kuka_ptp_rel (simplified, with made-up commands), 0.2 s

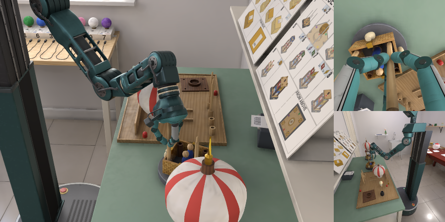R joints 35 42 89 -20 -97 -156, 492 -335 151, -1 2 -100, -37 93 2, 5, tips 0 -9 151, 10 6 151, -10 6 152. Torso joints 694. Base. Camera 504 -1227 838, -2 84 -54, 100 3 1

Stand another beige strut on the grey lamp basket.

PTP_REL {A1 -0.06, A2 -0.23, A3 -0.34, A4 -0.01, A5 0.48, A6 0.22}
GRIP(11.2)
